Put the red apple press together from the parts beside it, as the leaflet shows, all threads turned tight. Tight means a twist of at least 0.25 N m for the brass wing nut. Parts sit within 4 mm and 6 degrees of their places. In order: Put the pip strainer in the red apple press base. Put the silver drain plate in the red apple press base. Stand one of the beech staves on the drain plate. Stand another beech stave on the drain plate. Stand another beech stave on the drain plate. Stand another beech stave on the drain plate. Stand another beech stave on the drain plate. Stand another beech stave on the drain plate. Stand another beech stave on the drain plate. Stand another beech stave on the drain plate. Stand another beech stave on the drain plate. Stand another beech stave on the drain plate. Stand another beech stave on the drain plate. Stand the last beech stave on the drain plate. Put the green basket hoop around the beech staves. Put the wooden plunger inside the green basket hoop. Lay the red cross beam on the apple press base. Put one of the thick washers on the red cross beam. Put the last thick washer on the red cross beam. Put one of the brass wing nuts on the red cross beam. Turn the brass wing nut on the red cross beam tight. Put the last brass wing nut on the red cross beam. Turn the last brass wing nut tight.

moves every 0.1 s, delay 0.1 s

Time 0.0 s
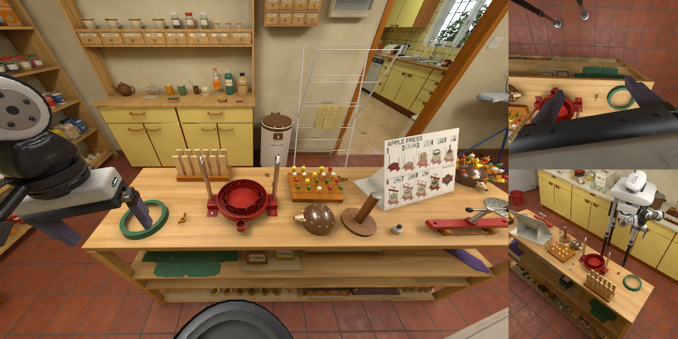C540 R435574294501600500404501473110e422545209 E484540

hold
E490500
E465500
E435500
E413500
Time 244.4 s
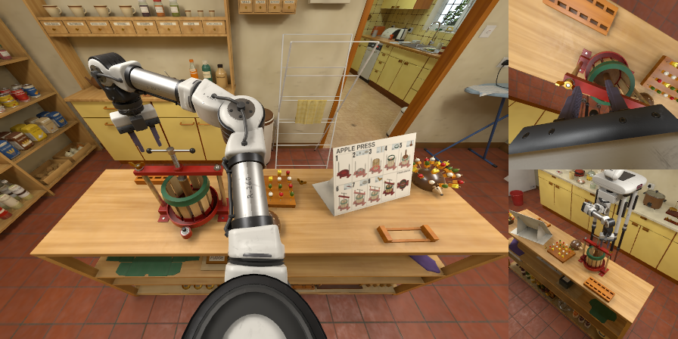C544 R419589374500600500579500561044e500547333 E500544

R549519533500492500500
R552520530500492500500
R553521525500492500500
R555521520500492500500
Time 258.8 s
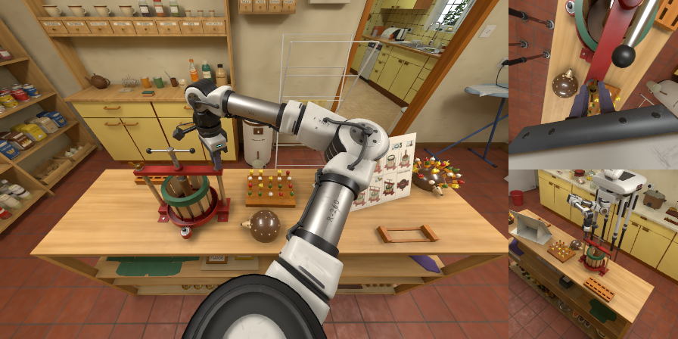C544 R470599360500600500449500586019e550551319 E500544

R499501499499534500500
R499501499499543500500
R499501499500549500500e500499499
R499501499500552500500
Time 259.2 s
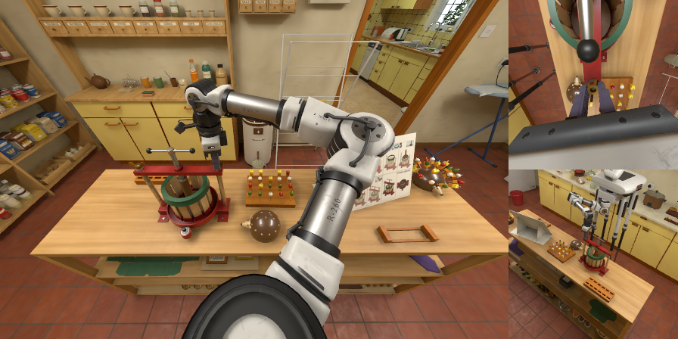C544 R470599360500600500501500600019e550547318 E500544

R499501500499553500500e500504502
R500501500500553500500e500503502
R500501500500552500500e501503501
R500501500500546500500e501504501
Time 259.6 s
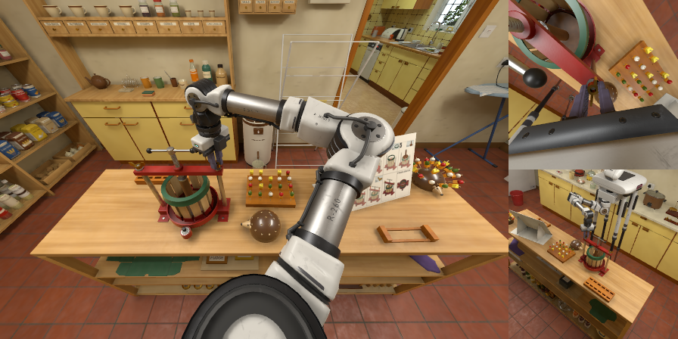C544 R470599360500600500572500570019e550548318 E500544

R500501500500537500500
R500501500500526500500
R500501500500515500500
R500501500500507500500
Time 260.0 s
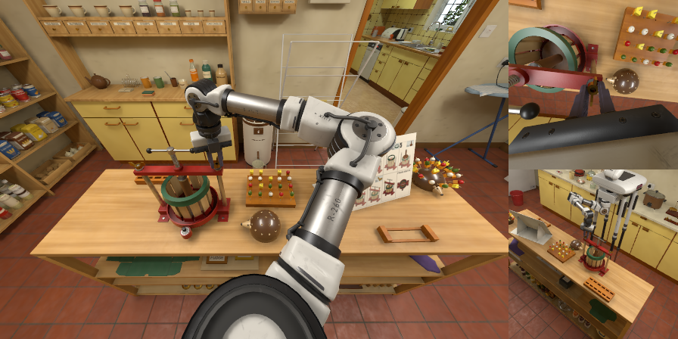C544 R470599360500600500596500528019e550546317 E500544

R500501500500504500500
hold
hold
R500501500500499500511
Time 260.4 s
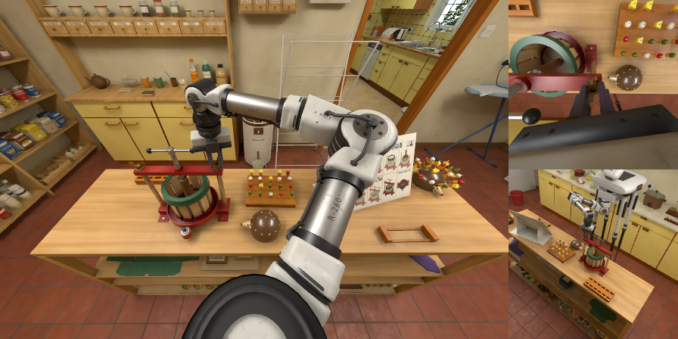C544 R470599360500600500597500522019e550546317 E500544

hold
hold
hold
R500499500500500500470
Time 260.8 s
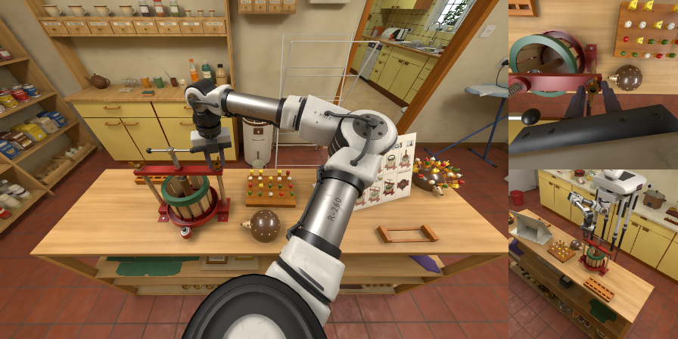C544 R470599359500600500597500523030e550546317 E500544

R500492500
R501486501
R507485502
R512488502
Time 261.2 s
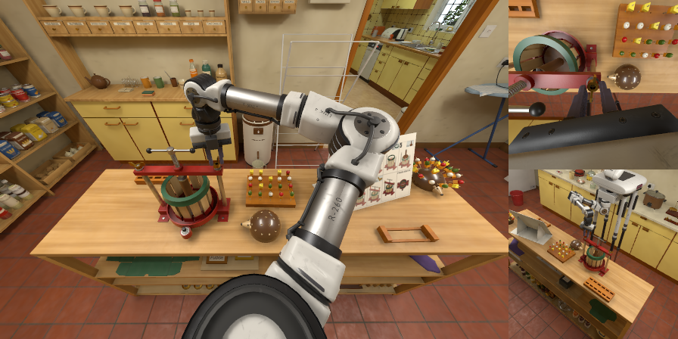C544 R471595360500600500597500523009e550544316 E500544

R515493503
R514497503
R509500502
R505501501
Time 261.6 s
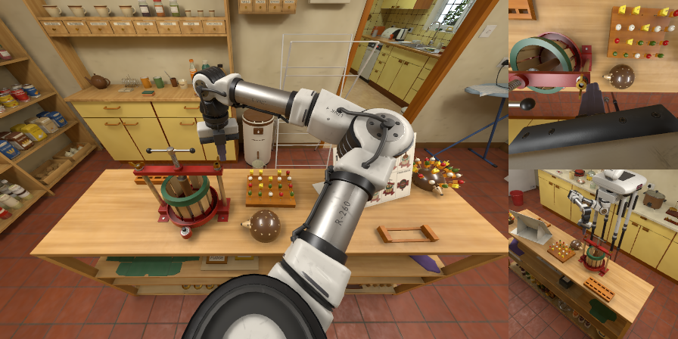C544 R476593361500600500597500523000e553544314 E500544

R502506496
R500511490500499500500
R496510485500493500500
R491505483500488500500
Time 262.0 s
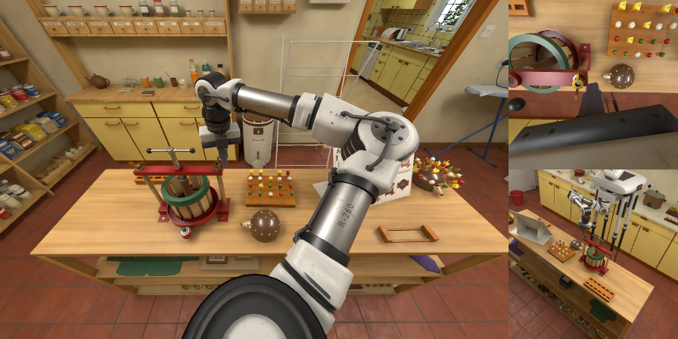C544 R476596357500600500596500527000e555545313 E500544

R482501485500486500500
R474500491500485500500
R473501503500484500500
R476501514499485500500
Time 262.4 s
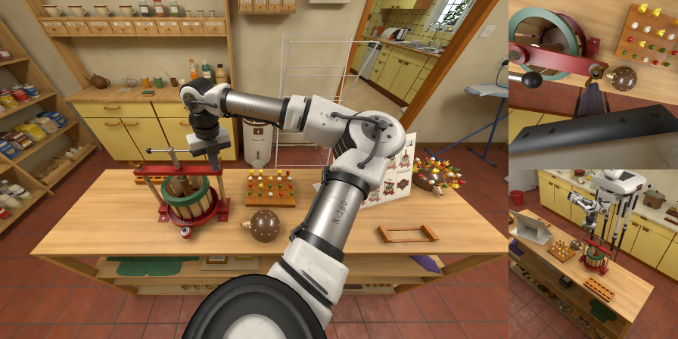C544 R467596354500600500588499548000e549546318 E500544

R486500524499485500500
R497500529500485501500
R511500525501485501500
R522500517501485500500
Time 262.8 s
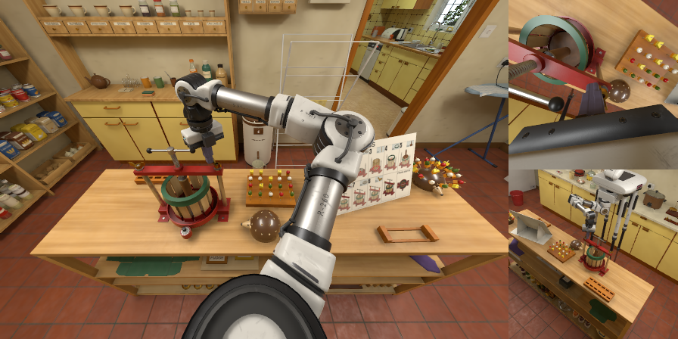C544 R465597364500600499575500566000e545550322 E500544

R528500506501485500500
R527501494500485500500
R520500481500485500500
R511500473500485500500
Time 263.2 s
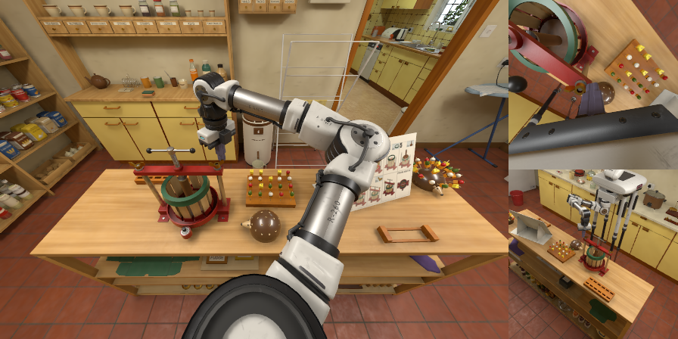C544 R476597362500600500558500582000e553552317 E500544

R497500472500485499500
R485500476500486499500
R476501486499485500500
R472500499499485500500
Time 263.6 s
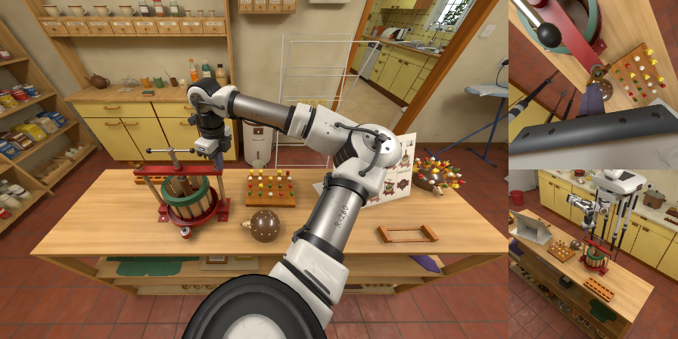C544 R471597353500600501538499592000e553553318 E500544

R475500513499485500500
R481500522500485500500
R495501527500485501500
R508500527500485501500
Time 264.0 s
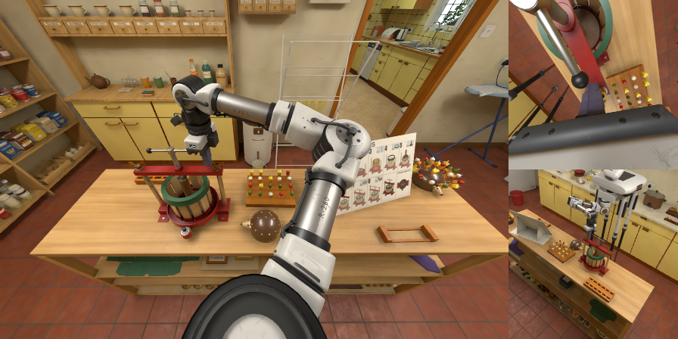C544 R464597361500600499516500599000e545555324 E500544

R520500520501485500500
R527501509501485500500
R527500495500486500500e522497485
R523500484500486500500e523491481
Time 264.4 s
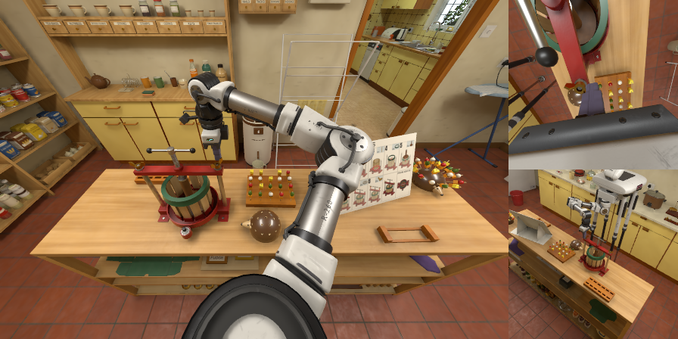C544 R473597365500600500494500600000e550556321 E500544

R512500475500485500500
R500500471500485499500
R487500476500485499500
R477500484500485500500
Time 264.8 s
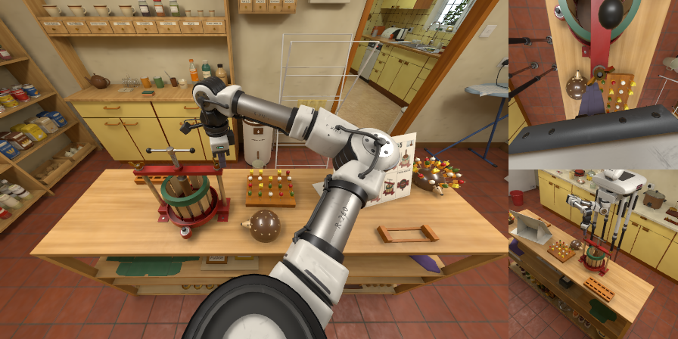C544 R474597355500600501471499596000e554555317 E500544

R472501497499485500500
R473501509499485500500
R482500520500485500500
R492500527500485501500
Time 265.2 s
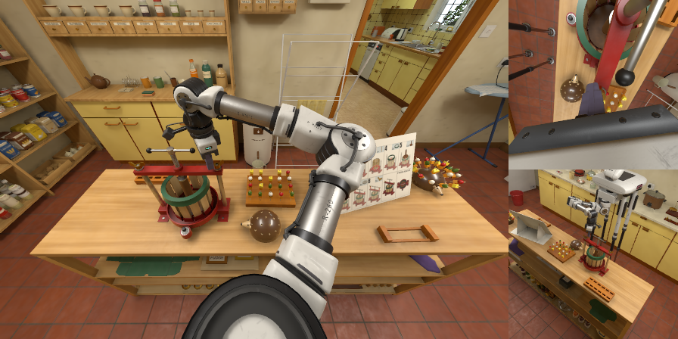C544 R464597357501600500450500587000e546556324 E500544

R505500527500485501500
R517501523500485500500
R526500511501485500500e517494488
R529500499501486500500e524489482
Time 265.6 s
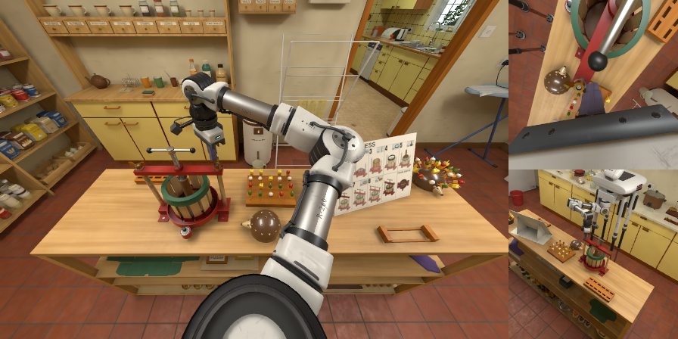C544 R470597366500600500432500573000e547557323 E500544

R524500485500485500500e523495483
R516500476500485500500
R503501472500485500500
R490500474500485499500
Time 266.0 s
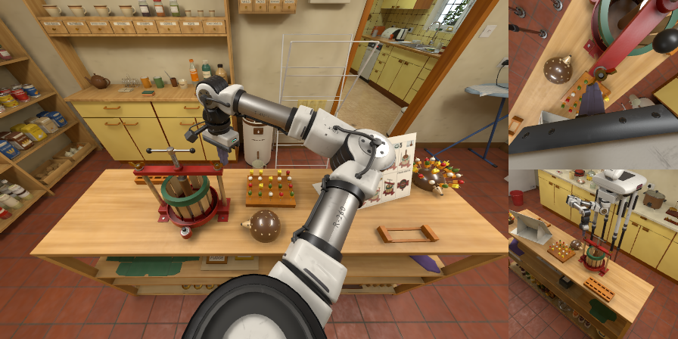C544 R476598358500600501417499556000e555556317 E500544

R478500482499485499500
R472500493499486500500
R473501507500492500500
R478501518500497500500
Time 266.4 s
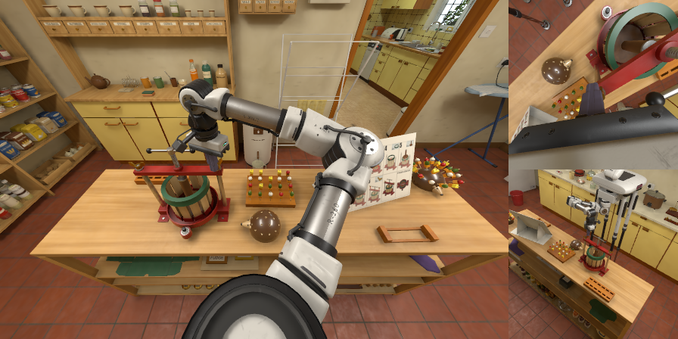C544 R466598355501600500408500540000e548556322 E500544

R488500523
R498500523
R505500519
R506499513500500501534
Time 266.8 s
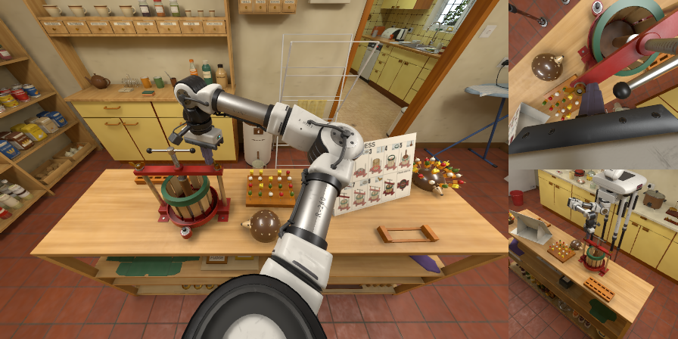C544 R464598363501600500408501539000e544557325 E500544

R502493505
R499488498
R503490492
R510496490
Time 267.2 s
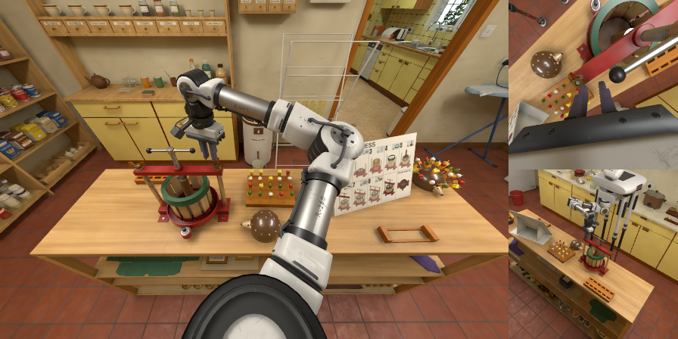C544 R465594363500600500408500539034e544555324 E500544

R513499491
R511500492
R507500494
R504500496
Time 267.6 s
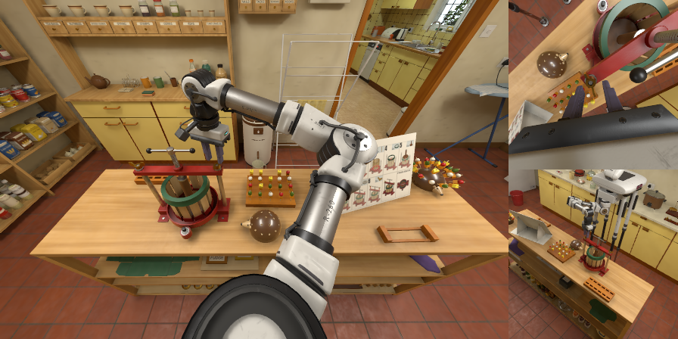C544 R469594360500600500408500539034e549555322 E500544

hold
hold
hold
R500501500500505500500
R500502500500511500500
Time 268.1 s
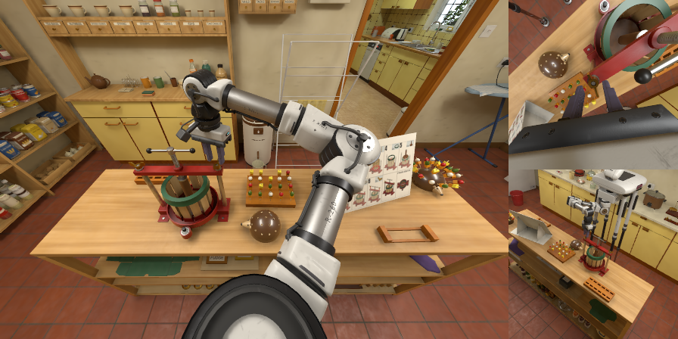C544 R470594360500600500408500540034e549555321 E500544

R501504500500515500500
R501507500500516500500
R500510500500510500500
R499512500500505500500
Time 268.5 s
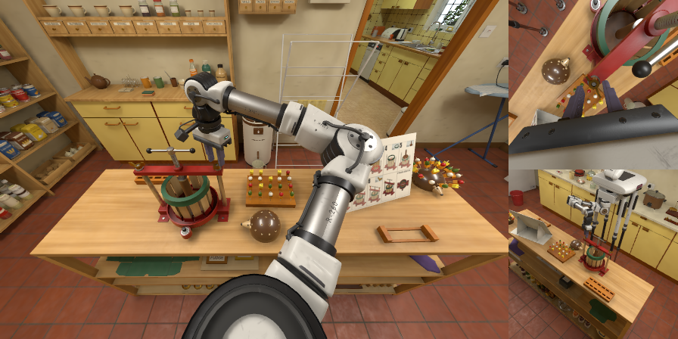C544 R470596360500600500419500558034e550555321 E500544

R500510500500509500500
R500506500500517500500
R500502500500528500500
R500501500500538500500
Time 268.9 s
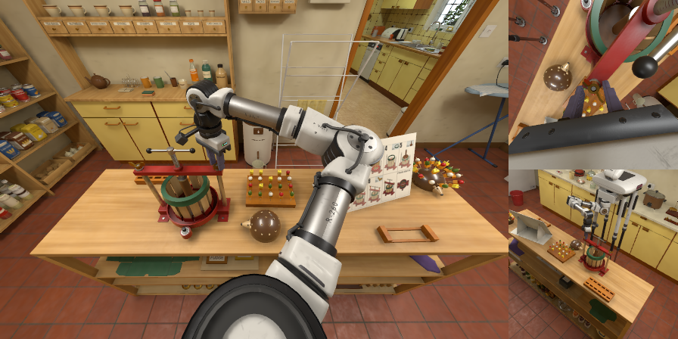C544 R470600360500600500432500573034e550554320 E500544

R500500500500546500500
R500500500500550500500
R501500500500551499500
R501500500500552499500e499493498
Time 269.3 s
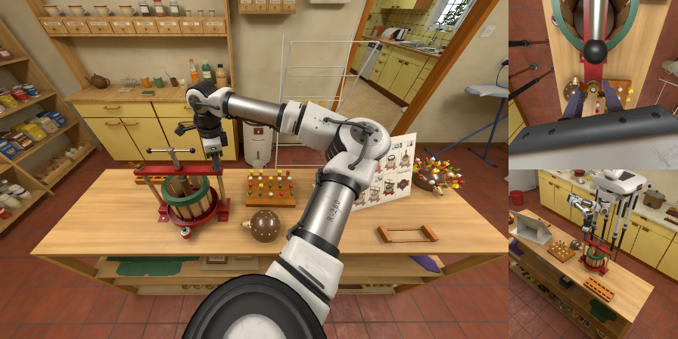C544 R470600360500600500494500600034e550548318 E500544

R501500500500552500500e500500500
R501500500500550500500e500498499
R501500500500544500500e501504501
R500500500500536500500
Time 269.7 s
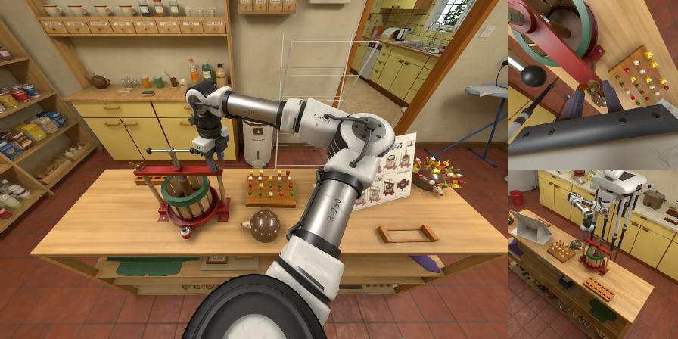C544 R470600360500600500564500577034e550548318 E500544

R500500500500524500500e500500500
R500500500500515500500
R500500500500508500500
R500500500500504500500
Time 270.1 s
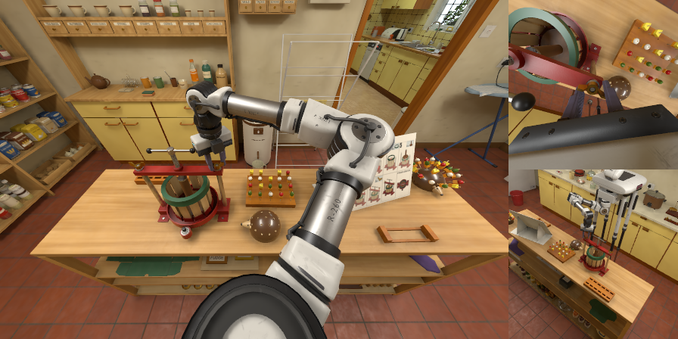C544 R470600360500600500585500553035e550548318 E500544

R500500500500503500500
hold
hold
R500500500500502500515
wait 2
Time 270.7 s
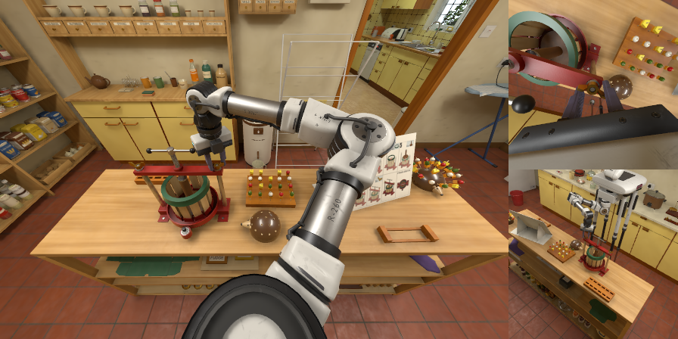C544 R470600360500600500585500552035e550548318 E500544

hold
hold
hold
R500496500
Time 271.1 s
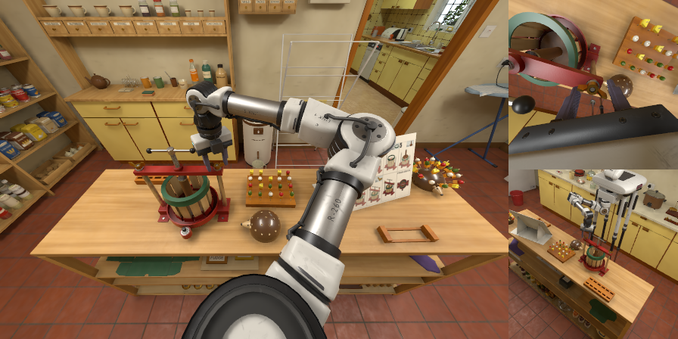C544 R470600360500600500586500551050e550548318 E500544

R500489500
R500480498
R500472495
R500472483
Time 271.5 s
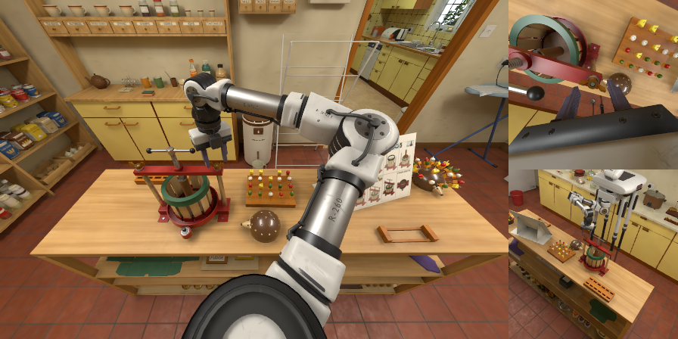C544 R470592359500600500586500550050e549544316 E500544

R499481468e507497493
R499489458e511507495
R500493455e512504493
R500496462
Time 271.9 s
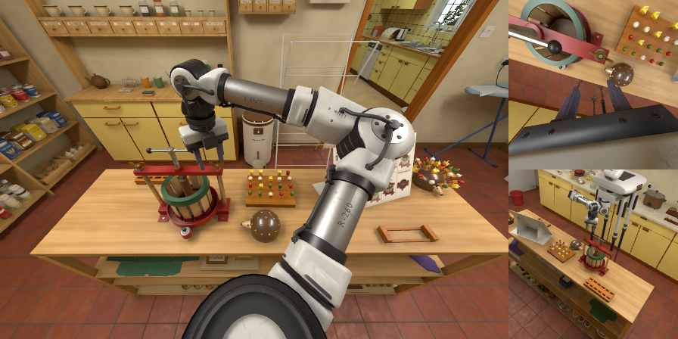C544 R470586342500600501586500551050e554544313 E500544

R500498475
R500500486
R500500494
R500500498
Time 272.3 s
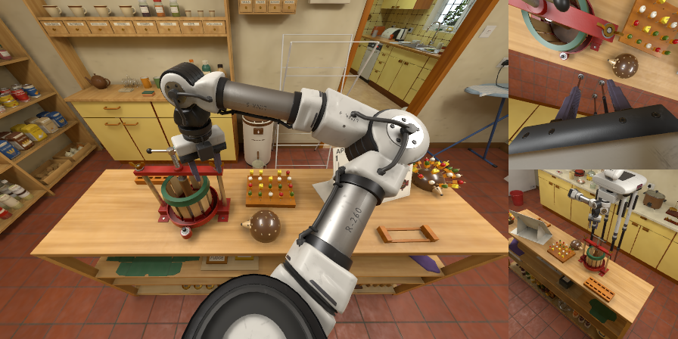C544 R470585335500600500586500550050e555543311 E500544

R500500499
hold
hold
hold
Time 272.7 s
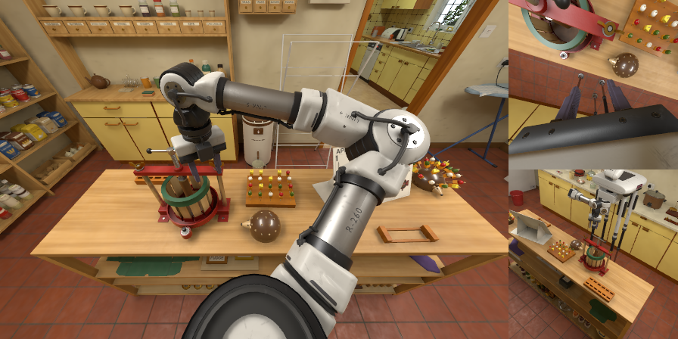C544 R470585335500600500586500550050e555543311 E500544

hold
hold
hold
hold
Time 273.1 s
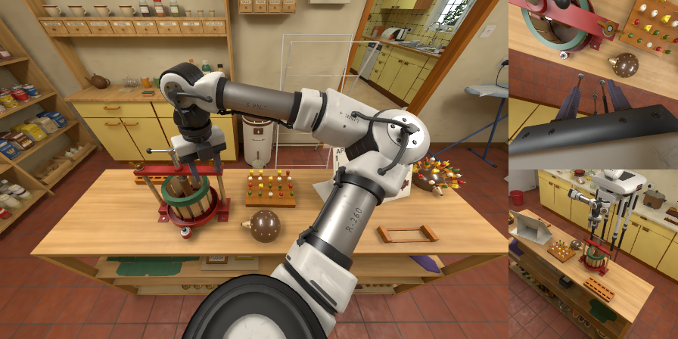C544 R470585335500600500586500550050e555543311 E500544

done
